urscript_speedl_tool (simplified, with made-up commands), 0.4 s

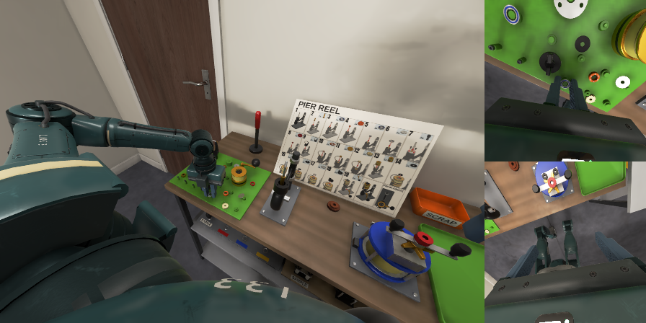R 296 166 52, 0 100 0, 80 0 -60, 110. L -112 464 379, 0 100 -1, 97 0 -23, 18. Base. Head 37 40. Camera 483, 0 64 77, 100 0 0

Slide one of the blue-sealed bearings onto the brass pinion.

right: speedl(in_tool([0.000, 0.000, 0.000, 0.00, 0.00, 0.00]), a=5)
right: rq_move(0)
left: speedl(in_tool([-0.001, 0.011, -0.064, 0.00, 0.00, 0.00]), a=5)
left: rq_move(255)
set_base([0.000, 0.000, 0.000])
set_head([0.00, 0.00])
